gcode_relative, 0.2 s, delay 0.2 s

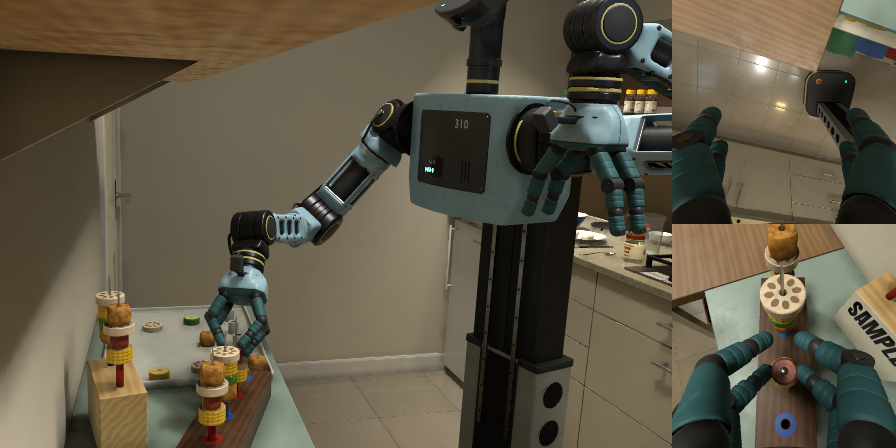R 538 -14 145, 37 52 -77, 82 -58 0, 18, tips 19 -17 131, 19 17 131, -19 18 131, -19 -18 131. L 272 434 427, 0 0 -100, 0 -100 0, 112, tips 19 66 131, 19 -66 131, -19 -66 131, -19 66 131. Base. Camera 937 972 548, -50 -85 -18, -86 50 4

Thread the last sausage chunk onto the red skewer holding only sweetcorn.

T1 G91 G1 X0.0 Y0.0 Z0.0 A0.0 B0.0 C0.0 S21.5
T1 M100 (thumb) 0.0 -4.9 0.0
T1 M100 (index) 0.0 4.7 0.1
T1 M100 (middle) 0.0 4.8 0.9
T1 M100 (ring) 0.0 -5.0 0.5
